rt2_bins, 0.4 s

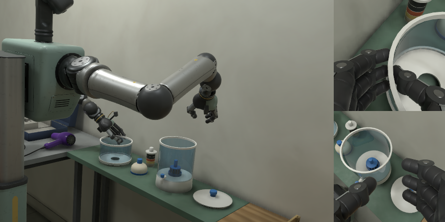R 487 -442 1176, 54 45 -71, 69 -73 6, 32, tips 0 -25 145, 23 24 146, 0 24 147, -23 24 146. L 601 137 894, 36 -68 -64, -88 -47 0, 0, tips 0 8 144, 23 -7 146, 0 -6 146, -23 -4 145. Camera -698 -1248 1506, 75 62 -22, 65 -75 9

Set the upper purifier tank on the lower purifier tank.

0 118 105 147 151 118 106 192 128 128 128 128 128 128 128 128 128 128 128 128 129 128 135 127 133 128 255 128 128 128 128 128 128 128 128 128 128 128 128
